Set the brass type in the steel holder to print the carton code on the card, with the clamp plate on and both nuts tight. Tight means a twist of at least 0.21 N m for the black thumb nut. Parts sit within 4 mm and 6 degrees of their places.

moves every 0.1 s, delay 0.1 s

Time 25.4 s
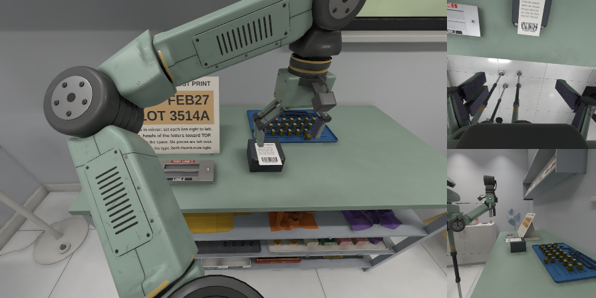C542 R536564330500600500599500510120e453534310 E494541

hold
B500499500
B502496500
B503491500
B505486500
B507482500
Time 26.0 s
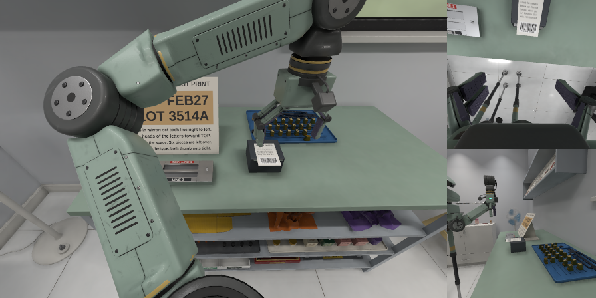C542 R536564330500600500599500510120e454534310 E494541

B509478500
B510474500
B511471500
B512468500
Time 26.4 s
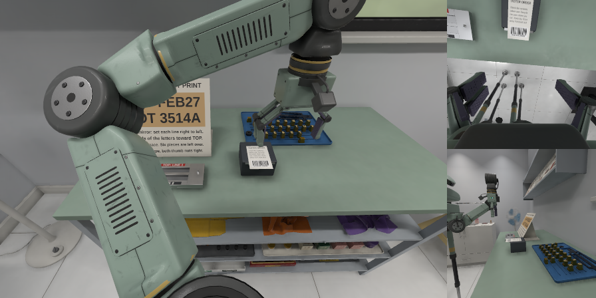C542 R536564330500600500599500510120e454534310 E494541

B513465500
B515461500
B516459500
B516457500
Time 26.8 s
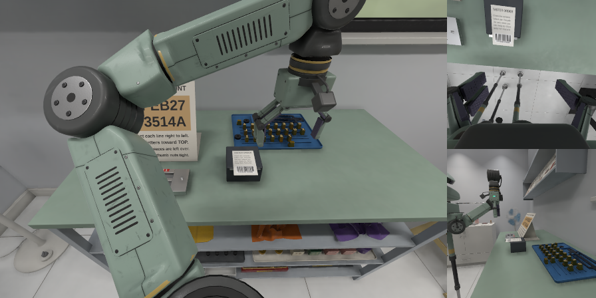C542 R536564330500600500599500510120e453534310 E494541

B517456500
B517455501
B517454501
B517453500
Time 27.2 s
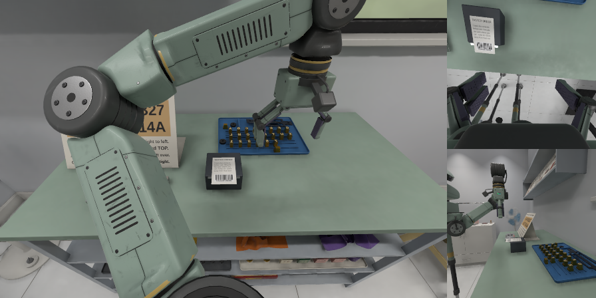C542 R536564330500600500599500510120e453534310 E494541

B518454500
B518455500
B517456500
B515458500
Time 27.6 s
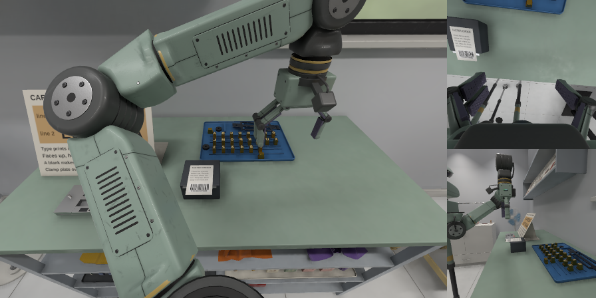C542 R536564330500600500599500510120e453534310 E494541

B514461500
B514464500
B513466500
B512469500
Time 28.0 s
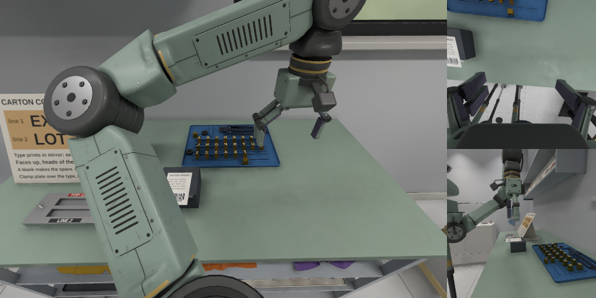C542 R536564330500600500599500510120e453534310 E494541

B510473500
B509477500
B507481500
B506485500
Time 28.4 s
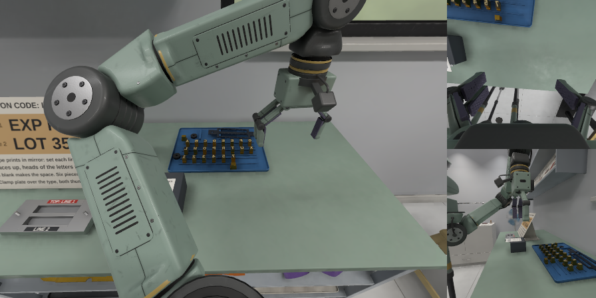C542 R536564330500600500599500510120e453534310 E494541

B504489500
B503493500
hold
hold
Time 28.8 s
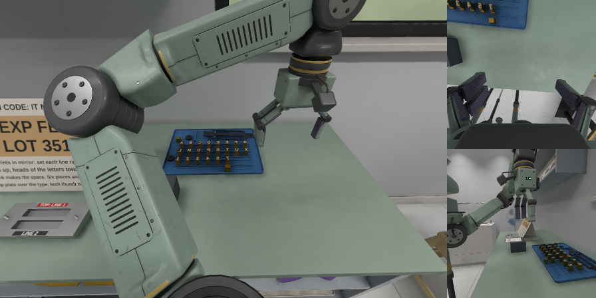C542 R536564330500600500599500510120e453534310 E494541

hold
E506501
E527505
E557511
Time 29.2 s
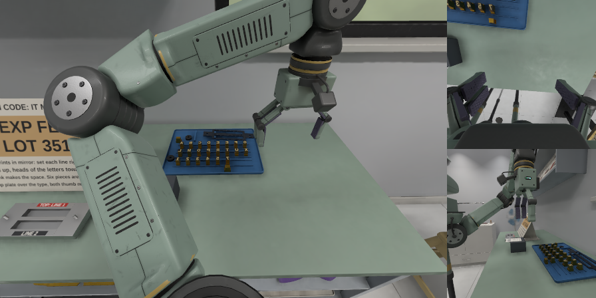C542 R536564330500600500600500510120e454534310 E494541

E584517
E595519
E582516
hold
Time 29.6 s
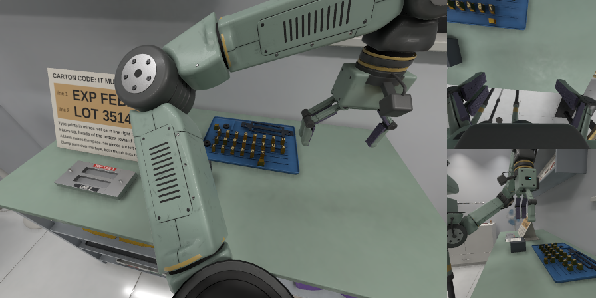C545 R563563316500600500598500482120e478533320 E510545

hold
hold
hold
hold
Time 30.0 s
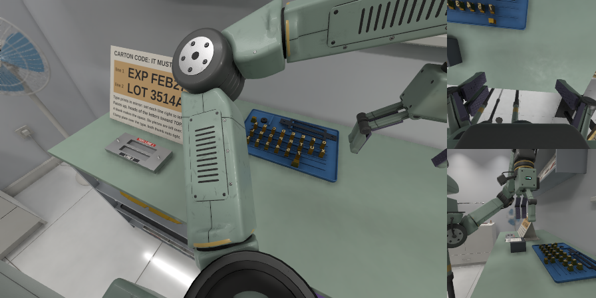C547 R577562304500600500594500465120e494532323 E520546

hold
hold
R499501507500496500460
R498503517500491500460
R497507531500483500460
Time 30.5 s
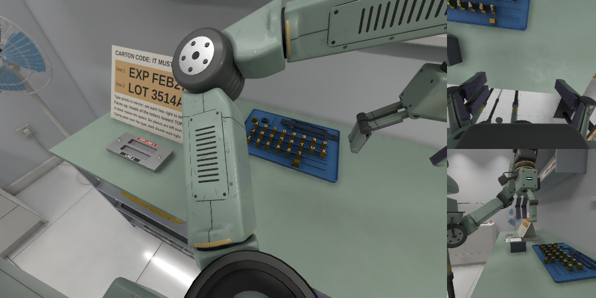C547 R577562306500600500595500468116e494532323 E521546

R496513543500477500460
R495519553500471500460
R494525559500468500460
R493530561501466500460
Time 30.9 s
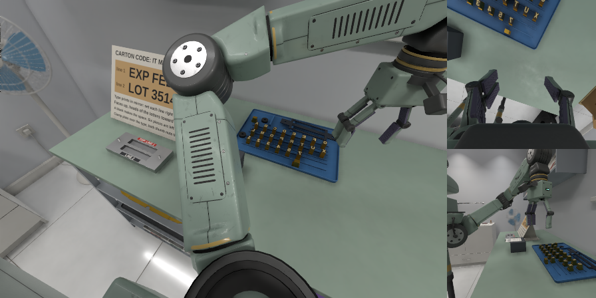C547 R575568325500600499600500503083e490534323 E521546

R494534561501466500460
R494538561501467500460e497510505
R494541563501466500464
R494544562501466499500
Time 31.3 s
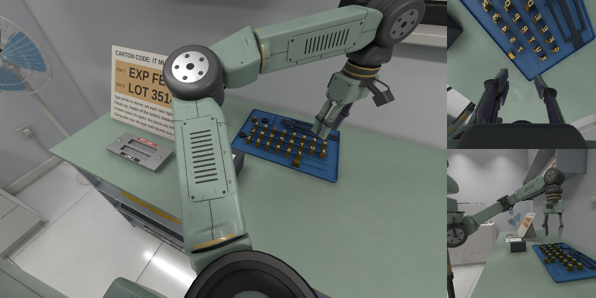C547 R573583350499600499587501549046e488539325 E521546

R494545559501467499500
R494543555501470500500
R496538547501475500500
R497528534502482500500
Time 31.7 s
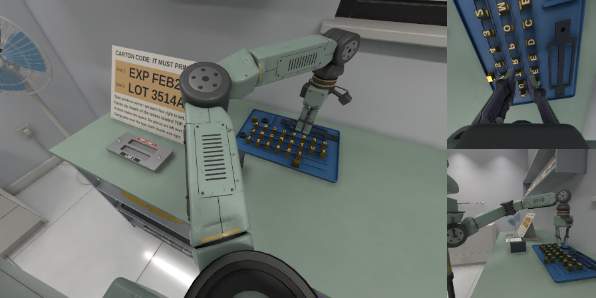C547 R570601373500600499557501582024e491547329 E521546

R498518521502488500500
R500509511
R501504504501498500500
hold
